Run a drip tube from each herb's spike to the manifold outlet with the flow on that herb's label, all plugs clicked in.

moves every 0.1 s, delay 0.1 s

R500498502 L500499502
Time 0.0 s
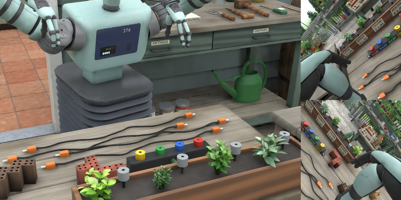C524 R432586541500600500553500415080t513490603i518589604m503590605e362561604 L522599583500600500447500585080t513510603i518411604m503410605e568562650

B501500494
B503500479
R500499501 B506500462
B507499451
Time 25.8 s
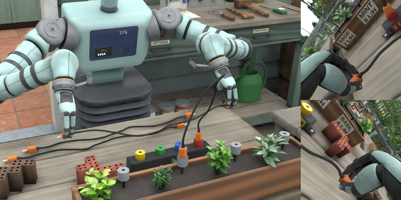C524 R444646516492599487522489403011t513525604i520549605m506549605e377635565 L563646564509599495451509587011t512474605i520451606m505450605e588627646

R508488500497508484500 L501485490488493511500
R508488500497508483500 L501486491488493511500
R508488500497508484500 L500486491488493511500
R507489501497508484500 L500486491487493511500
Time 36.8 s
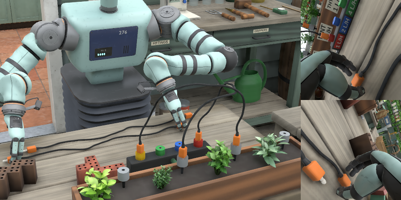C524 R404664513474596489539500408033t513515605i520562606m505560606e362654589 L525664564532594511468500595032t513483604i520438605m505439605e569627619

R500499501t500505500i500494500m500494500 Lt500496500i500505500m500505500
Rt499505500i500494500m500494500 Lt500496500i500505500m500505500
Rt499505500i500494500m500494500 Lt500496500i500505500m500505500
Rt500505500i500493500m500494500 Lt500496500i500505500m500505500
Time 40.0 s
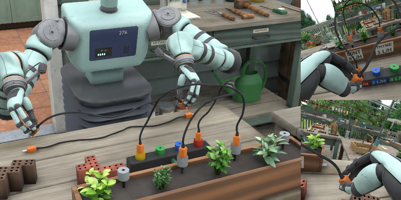C524 R428629492553580471479479405011t513524605i521548605m505548606e385653572 L526634543471584454432515571011t513474604i520450605m505451605e573632625

R544488484497508485500t503523492i497490496m499489495 L485500489490495511500t501482494i499509497m500509496
R548489484497508485500t503524491i497489495m500488494 L484502488490495511500t501480493i498510496m499510495
R549489484497508485500 L484502488490494511500t501479492m499511495
R549489483497507486500 L483502488490494511500
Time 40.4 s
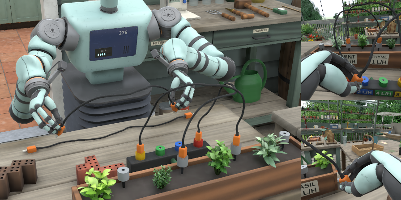C524 R447624484565565461463483409010t513525604i520548605m505547606e401653568 L519634536462570440424513563011t513474604i520451605m505451605e567639623

R549490482498507486500 L483502487490495512500
R548491481498508485500 L484503486490495512500
R544494477497508485500 L487504481490495511500
R538498473497507486500 L490505475490495510500
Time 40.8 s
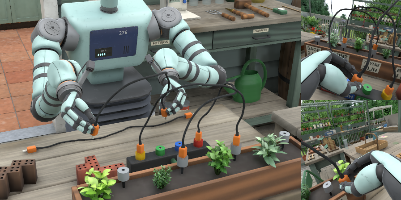C524 R469620475573548452450491414010t513525605i520548605m508547606e419650565 L512635529457553427417507555010t513474604i519451605m506451605e559646621

R528502471498507488500 L494507471492495509500e477510493
R519504472498506490500 L497507471493496508500e475511493
R511504478498504492500 L500505477495497506500e479509495
R505503486499503495500 L501503485497498503500e487503496
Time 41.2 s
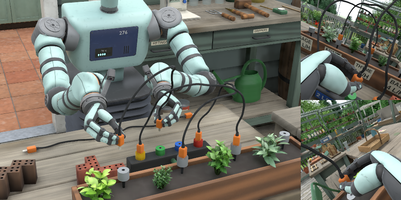C524 R483620462576533444441498419010t513525605i520548605m508547606e430642563 L509638517456538419412502548010t513474604i519451605m506451605e549651618

R502500494i498490496 L501500494498499501500e495499498
R500499499t501517495i499493498m497491496 Lt501482494i499508497m499509495
L501499501t501485495i499506498m499508496
hold
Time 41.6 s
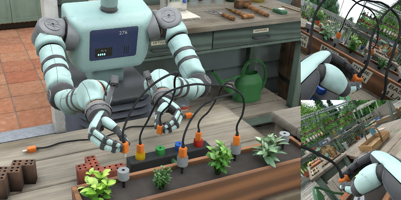C524 R485621458576529442439500421011t513525605i520548605m507547606e432638562 L509639512456534417412500547010t513474604i520451605m505451605e546652617

Rm499491496 L500498501
hold
hold
R499497503
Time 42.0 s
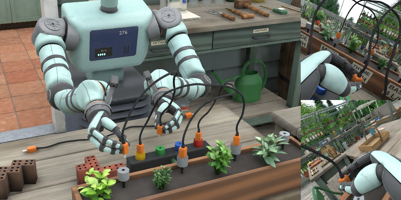C524 R484622458576529442439500421011t513524605i520549606m506547606e432638562 L510639512456534417412500547011t513474604i519450605m505451605e546652617

hold
R499498502
hold
hold
R500503501499500501500 L500503501499500499500
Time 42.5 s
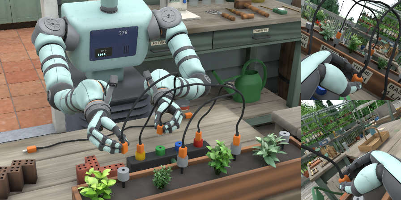C524 R484621458576529442439500421011t513524605i520549606m506547606e432638562 L509639512456534417412500547011t513474604i519450605m505451605e546652617

R499508501497500502500 L501508501498500498500
R499510501497500502500 L501510500497500497500
R499509500498500502500 L501510500497500497500e496507504
R499508501 L500509501e494509504
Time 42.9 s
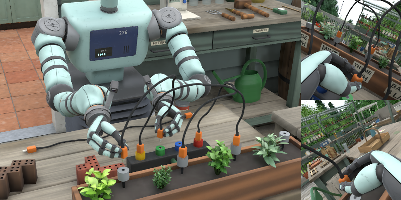C524 R484625458575529441439497421011t513524605i520549606m506547606e431640563 L510643512457533416412504546011t513474604i519450605m505451605e546653618

R499507502 L500507501e494507503
R500505502 L500504501
R500503502 L500503502
R500503502 L500503502
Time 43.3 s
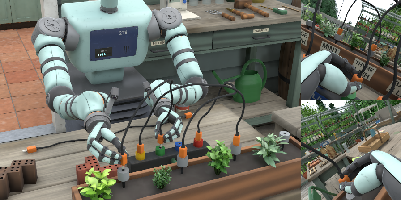C524 R484629457575530440439495421011t513524605i520549606m506547606e431642563 L510647511458533415412506547011t513474604i519450605m505451605e544657620

R500502502 L500503501
R500501502
L500500501
Rt501520493i498492497m499490495 Lt500484495i499508497m500509496
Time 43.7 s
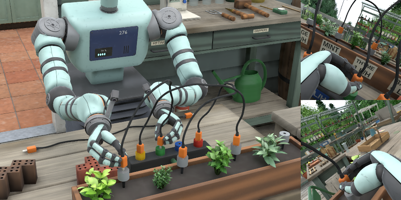C524 R484630458575529440439495421011t513525605i520549606m506548606e431642564 L510648512458532415412506546011t513474604i519450605m505451605e544657621

Rt501522492i498491496m498489494 Lt500482493i499509496m500510495
Rt501523491i498490496m498488493 Lt500479492i499510496m499511494
R500499501 Lm499511495
Rt502529488i497486495m500485492 L500500500t501474489i498513495m499514493
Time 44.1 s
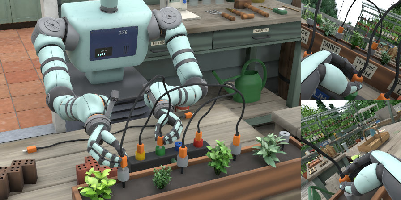C524 R484630458575529440439495421010t513525605i520549606m504548606e431642564 L510648512458532415412506546010t513474604i520450605m505451605e544657621

R501502500t505540476i495479490m499479487 L500502500t504461478i496519491m499520488
R501504500t506543472i495477488m500477485 L499504500t505458474i495521490m498522486
R501507501t506544471i494476487m501477485 L499506500t505458473i495522490m497523486
R501508500i494476488m498476485 L499508499t505458473i494522489
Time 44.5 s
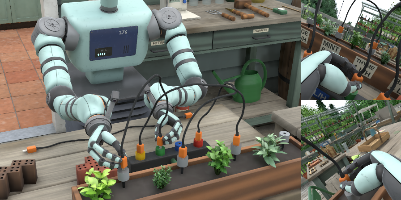C524 R484631458575529440439495421009t514526604i521549606m505548606e431642564 L510649512458532415412506546009t513473604i521451605m506452605e543657621

R502509499m498475484 L498510499m498524485
R502510499 L497510499e493506502
R503513499t505542473i494475487 L497512498e491508503
R503515498 L498514497t506459473i494523488e492507503
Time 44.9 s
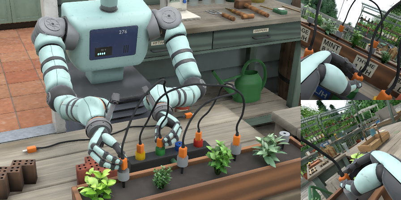C524 R484632458575529440439495421009t514528604i521550606m505549606e431642564 L509650512458531415412507546009t514472604i522450605m506451606e542659621

R503515498 L497515497
R503515498 L497515497
R503515498
hold
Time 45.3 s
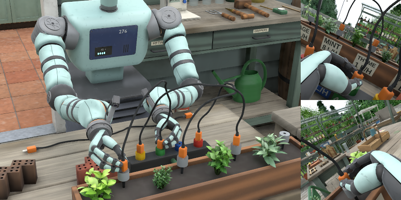C524 R484634458575528440439494421009t516528604i521550606m506549607e431642564 L509652512458531415412507546009t517470603i520448606m506450606e540660622

L497511496
hold
hold
R503512497t501524490i496486495m499485493 Lt500478490i497514495m499514494
R502511498502500500500t499500500i500499500m500499500 L498510497t500501500i500501500m500501500
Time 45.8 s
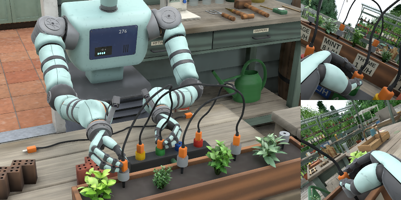C524 R484634458575528440439494421009t517529604i521550606m506550607e431643564 L509652512458531415411508546009t517470603i520448606m506450606e540660622

R502508498t499499500i500501500m499500500 L498507498501500501500i500499500m499500500
R501503499501500500500t498498500i500501500m498500500 L499503499t499502500i500499500m498499500
R498500501t498498499i500501499m499501499 L501500501501500500500t499501500i500499500m498499500
R495496505500500500500t499498499i500502499m499502499 L503496505500500499500t499502500i500498500m499498500
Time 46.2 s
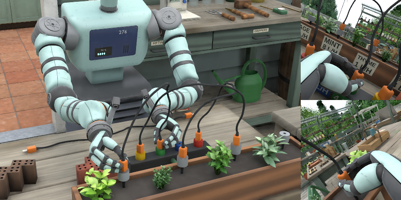C524 R484635458575528440439494421013t517526604i521553607m507551607e431644565 L509652512458531415411507546013t518472603i521446606m507447606e540661623

R491491510500500501500t498493500i499507499m499509499 L505492512500500499500t497509500i499493499m499491499
R488486515500499502500t497486500i499511499m498513498 L507488519501501499500t496514501i499489499m499486499
R487483522500498505500t497484500i499514499m499515499e482511503 L506484527503502497500t497517501i500485499m499484499e514502510
R485483528501496508500t498487501i500513500m499513500 L504482532505502495500t498513501e515501510
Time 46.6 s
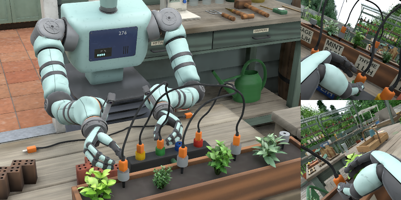C524 R480632461575529440439493421028t515519604i521559606m506560606e428648566 L511650516458532415412508547028t515480604i520439606m506439606e543663626

R483486531502494511500t498493501i500508500m500507500 L502484533507503493500i500494500e513500508
R482490531502493514500m500503500 L501485531509504491500t499503500e511498506
R481495528502492516500 L503487528511504489500e509495502
R480499525503492516500 L505489525511505489500e509494499
